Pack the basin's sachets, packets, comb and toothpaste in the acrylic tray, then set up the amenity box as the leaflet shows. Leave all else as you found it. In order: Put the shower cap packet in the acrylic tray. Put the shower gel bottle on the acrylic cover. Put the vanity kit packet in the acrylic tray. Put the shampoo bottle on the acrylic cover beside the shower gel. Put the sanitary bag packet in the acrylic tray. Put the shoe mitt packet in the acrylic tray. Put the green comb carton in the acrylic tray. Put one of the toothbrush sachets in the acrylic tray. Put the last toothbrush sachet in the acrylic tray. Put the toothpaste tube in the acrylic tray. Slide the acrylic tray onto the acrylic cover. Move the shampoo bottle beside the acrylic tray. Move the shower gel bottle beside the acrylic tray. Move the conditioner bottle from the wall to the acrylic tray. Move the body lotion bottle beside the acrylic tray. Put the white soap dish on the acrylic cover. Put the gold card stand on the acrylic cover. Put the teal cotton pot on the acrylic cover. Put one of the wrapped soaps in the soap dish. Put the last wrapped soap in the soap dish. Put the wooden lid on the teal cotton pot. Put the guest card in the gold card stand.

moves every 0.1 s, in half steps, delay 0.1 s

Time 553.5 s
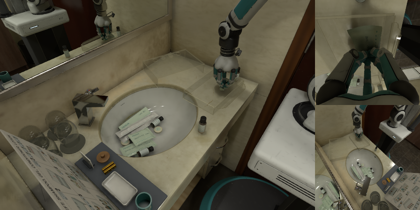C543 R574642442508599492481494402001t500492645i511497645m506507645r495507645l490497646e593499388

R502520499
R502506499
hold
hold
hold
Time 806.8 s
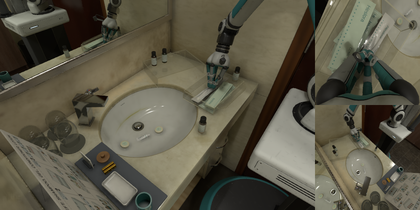C543 R560643444477589461455526585003t500490651i507498651m505508652r495507651l493497651e593510405

hold
hold
hold
hold
hold
hold
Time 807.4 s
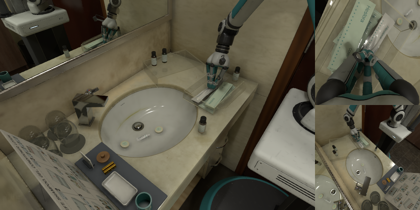C543 R560643444477589461455526585003t500490651i507498651m505508652r495507651l493497651e593510405

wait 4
Rt500514492i484505492m489485491r511485491l516506492
Rt500507495i492503496m494492495r506492495l508503496
Rt500496497i507498499m504504498r496505499l493498499
Rt500490498i513496498m506507496r495507496l487496498
Rt500489499i511497497m508510498r492511495l485496497
Rt500494498i513496499m504506497r491513495l485496494
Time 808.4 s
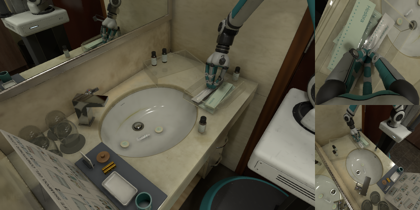C543 R560643444477589461455526585010t500485648i510496650m508511650r493509650l490496650e593510405

Ri506498498r494509497l491498495
Rr498502500l498500499
Rr501498501l502500502
Rl503501502
R502498499
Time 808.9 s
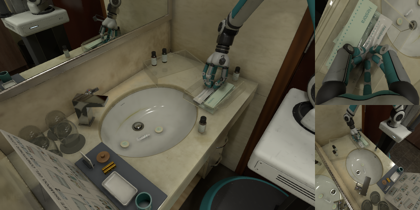C543 R560643444477589461455526585027t500479646i520493646m512517647r487518646l478493646e593510405

R502498501
R505496503
R504492501
R502488501
R502486499
